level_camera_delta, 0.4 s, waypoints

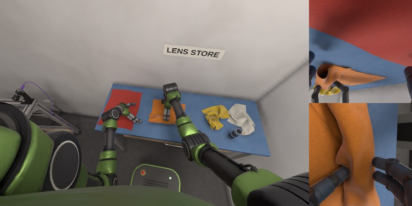R 82 834 382, -9 80 -59, -13 -60 -79, 33, tips 0 -25 145, 12 25 147, -12 25 147. L -128 835 421, 62 76 19, -29 0 96, 126, tips 0 75 146, 12 -74 147, -12 -74 147. Base. Camera 1710, 0 86 51, 100 0 0

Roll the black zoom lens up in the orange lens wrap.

R501504507479500504485t500504499i500494499m500492499 L500500500t500499500i500501500m500500500 B500500500
